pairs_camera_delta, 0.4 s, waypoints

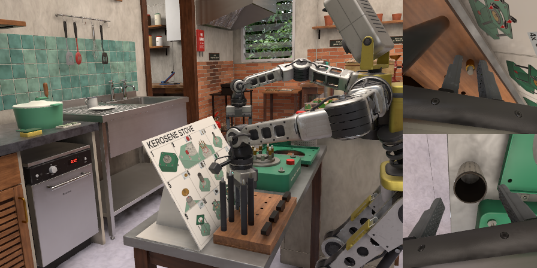R 172 -9 1572, 4 98 20, 99 -1 -16, 83. L 114 210 988, 4 98 20, -27 -18 94, 24. Base. Camera 1207, -4 -98 -20

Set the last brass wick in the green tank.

R: position x=+0 y=+0 z=+0 | L: position x=+0 y=-1 z=+0 grip=-24
